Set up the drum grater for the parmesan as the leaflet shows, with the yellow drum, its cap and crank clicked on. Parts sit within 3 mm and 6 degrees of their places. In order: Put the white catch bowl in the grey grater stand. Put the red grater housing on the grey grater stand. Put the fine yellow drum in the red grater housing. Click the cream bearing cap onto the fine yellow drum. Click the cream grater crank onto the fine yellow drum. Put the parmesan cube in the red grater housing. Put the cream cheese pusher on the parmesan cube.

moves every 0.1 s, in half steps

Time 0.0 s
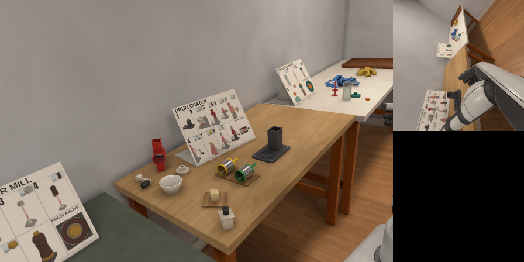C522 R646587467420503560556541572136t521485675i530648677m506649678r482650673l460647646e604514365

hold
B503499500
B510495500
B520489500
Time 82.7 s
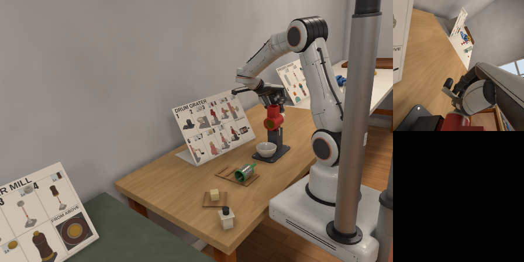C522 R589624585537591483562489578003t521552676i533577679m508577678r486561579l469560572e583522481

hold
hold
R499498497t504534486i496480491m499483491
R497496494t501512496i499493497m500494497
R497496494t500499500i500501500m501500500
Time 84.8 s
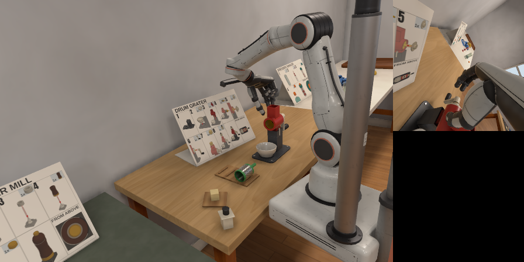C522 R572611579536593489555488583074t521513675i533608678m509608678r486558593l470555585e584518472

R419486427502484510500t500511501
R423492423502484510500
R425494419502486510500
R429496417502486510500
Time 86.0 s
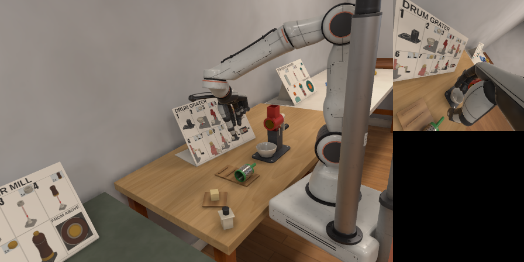C522 R526613525521598504527490596063t521524676i533608678m509609678r486558593l470555585e596514449

R449522405494486511500
R453524409494486511500
R452526407494486511500
R455528406495486509500
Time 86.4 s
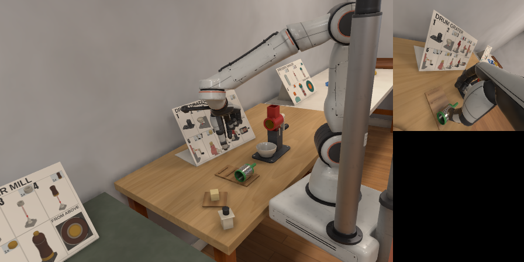C522 R515618505514599505517493598063t521524676i533608678m509609678r486558593l470555585e598514449

R457530407494484508500
R459534408493482510500
R459540410492482511500
R461546420491480513500
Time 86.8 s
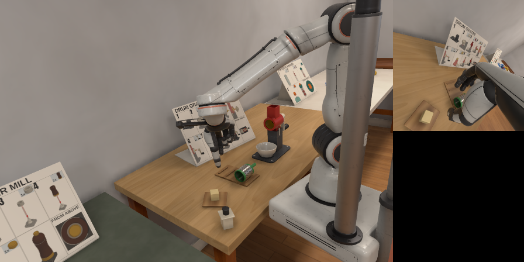C522 R505625485507600505505495600063t521524676i533608678m509609678r486558593l470555585e595514449

R465554434489480512500
R479554459491486509500
R492546485
R499530497496498503500
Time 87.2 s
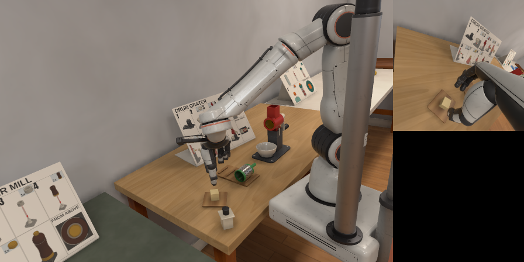C522 R499637475502600501495499600063t521524676i533608678m509609678r486558593l470555585e590514448

R502510501
hold
hold
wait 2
R501500503
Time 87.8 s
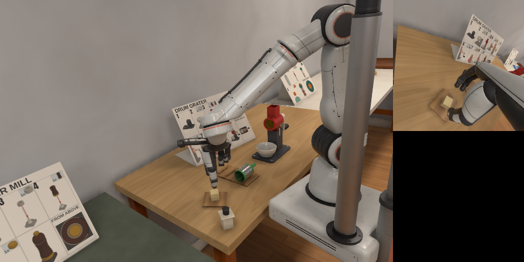C522 R499638475501600500495500600063t521524676i533608678m509609678r486558593l470555585e590514448

hold
R499500502
hold
hold
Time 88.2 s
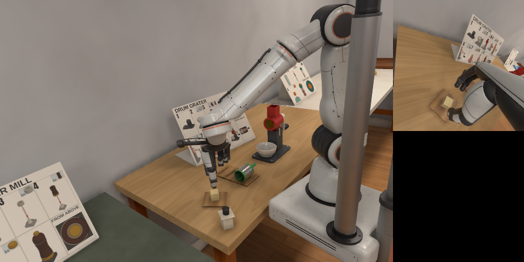C522 R499638475501600500495500600063t521524676i533608678m509609678r486558593l470555585e589514448

hold
R504520502t500504500i500496500m500495500
R504540502
R502546501i500496500m500495500
